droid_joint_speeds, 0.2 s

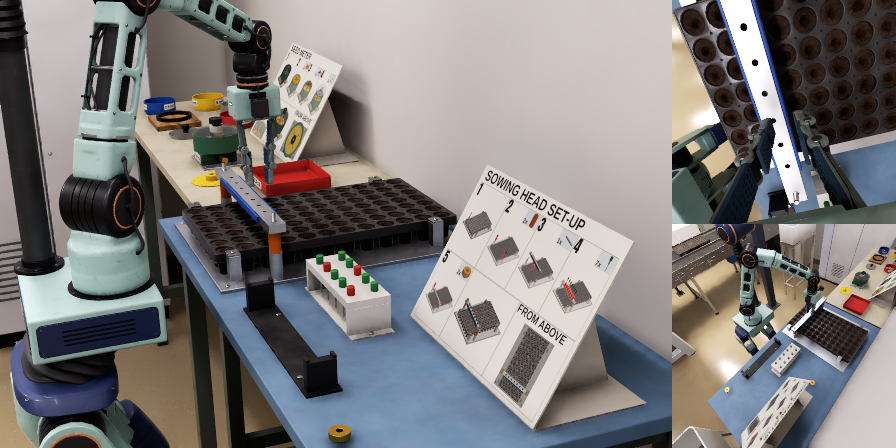R joints -42 14 -5 104 1 63 -53, 378 272 1054, 0 -1 -100, 100 1 0, 28. Torso joints 349. Base. Camera -147 -1669 1656, 31 89 -34, 94 -35 -4

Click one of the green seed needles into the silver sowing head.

[0.38, -0.10, -0.14, 0.11, 0.02, -0.01, -0.54, 0.80, 0.000, 0.000, 0.000, 0.00]
